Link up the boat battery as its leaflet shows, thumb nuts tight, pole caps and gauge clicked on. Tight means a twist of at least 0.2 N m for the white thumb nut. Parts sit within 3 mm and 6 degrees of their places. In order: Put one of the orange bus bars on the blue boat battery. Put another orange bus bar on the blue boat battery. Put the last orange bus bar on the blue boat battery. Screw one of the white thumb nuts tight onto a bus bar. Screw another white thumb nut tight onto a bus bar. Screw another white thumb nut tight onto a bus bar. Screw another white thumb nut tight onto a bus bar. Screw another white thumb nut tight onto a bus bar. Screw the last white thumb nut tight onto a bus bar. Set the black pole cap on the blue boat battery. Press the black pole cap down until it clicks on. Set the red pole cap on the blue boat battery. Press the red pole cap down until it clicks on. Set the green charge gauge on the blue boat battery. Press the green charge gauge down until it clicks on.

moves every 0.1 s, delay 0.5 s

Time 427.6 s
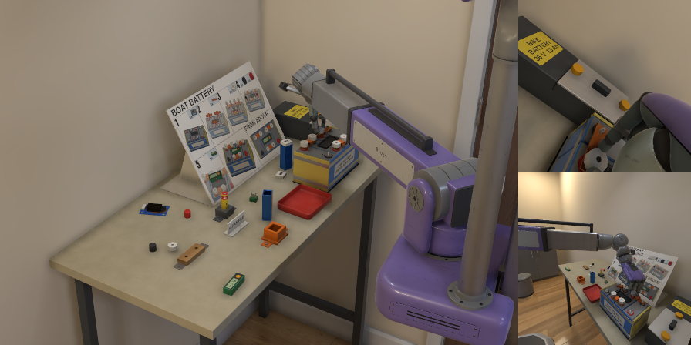C530 R550777793499600500575500567003t515531622i515565622m507532571r492529565l483531557e541727750

R501497499t500499500i500501500r500499500l500499500
R501497499r499500500l500500499
Rt500499500r500501500l500501500
Ri500501500r500501500l500501500
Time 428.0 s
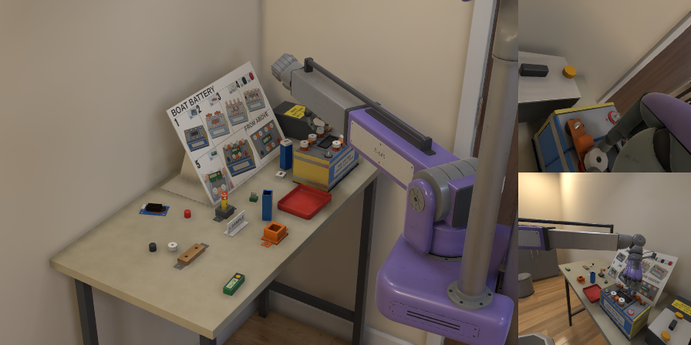C530 R549778793500600501599500488003t515531622i515565622m507533570r492529564l483531557e533727771

hold
R500499499500496500500
R500498499500477500500i500499500
R500497499500456499500t501498500i500499500m500500503r500500502l500500502
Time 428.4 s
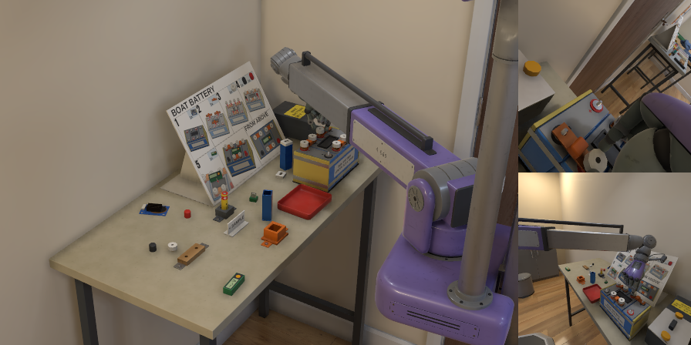C530 R550777793500600500595500470006t515529622i515567622m507533570r492529565l483531556e533726775

R500497498500446499500t500497500i500500501m500500506r500500503l500499505
R500498498501444500500i500501500m500500508r499500503l500499508
R501499499501445500500i500501500m499502511r499500503l500500508
R501499499501445500500i500501500r499500503l500501505
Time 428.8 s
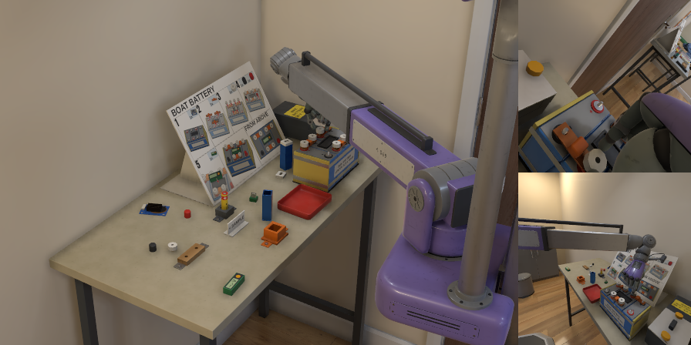C530 R549777793500600500599500484007t515529622i515568622m507533570r492530565l483532556e532726771

R501499499501445500500m499502506r500501503l500501505
R501498499501444500500i500501500m500501503r500501503l500502504
R501498499501444501500m500501503r500501503
R501498500501444502500m500501502r499501503l500501502
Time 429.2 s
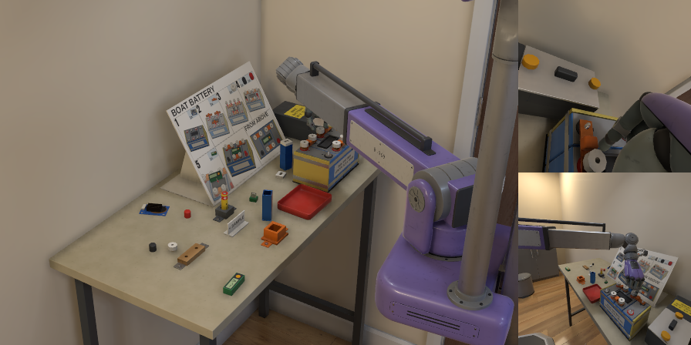C530 R550776793501600499580500560010t515526622i515568623m507533578r492530569l482531563e540726751

R501499500501445502500m500501502r499501503l500500502
R500499500501445501500m500501501
R500499500501444501500m500501501r500500502
R501499500500444501500l501500501
